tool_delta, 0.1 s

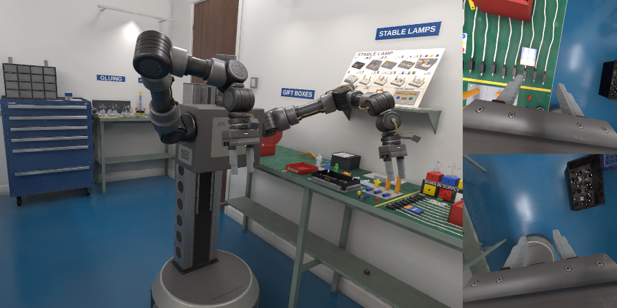R 51 247 860, 13 98 -17, -80 0 -60, 50. L 646 294 1069, 18 94 -30, -84 -1 -54, 66. Base. Camera 418, 2 23 97, 100 -7 0

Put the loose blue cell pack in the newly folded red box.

R500500500500500500500 L520479539500503500500 B500500500
